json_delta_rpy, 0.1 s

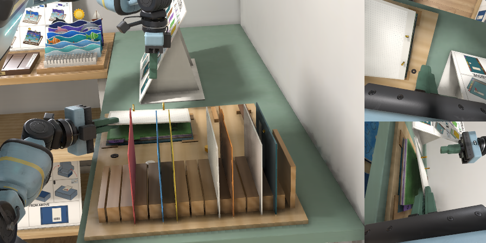R 328 199 57, 79 60 -12, 3 16 99, 2. L 435 379 119, -9 0 -100, 0 100 0, 0. Base. Camera 446 -1199 628, 4 92 -38, 100 -6 -5

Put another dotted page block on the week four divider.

{"right": {"position": {"x": 0.1, "y": -0.2, "z": -0.8}, "grip": 0.00}}
